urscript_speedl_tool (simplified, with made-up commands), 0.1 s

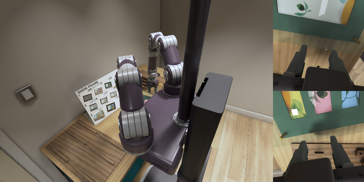R 69 789 1023, 0 100 2, -87 -1 50, 51. L -94 792 739, -2 100 -3, 86 0 -50, 50. Base. Camera 870, -6 60 80, 100 9 0

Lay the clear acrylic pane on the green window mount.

right: speedl(in_tool([-0.002, -0.005, 0.007, 0.00, 0.00, 0.00]), a=5)
right: rq_move(118)
left: speedl(in_tool([0.011, -0.004, 0.007, 0.00, 0.00, 0.00]), a=5)
left: rq_move(120)
set_base([0.000, 0.000, 0.00])
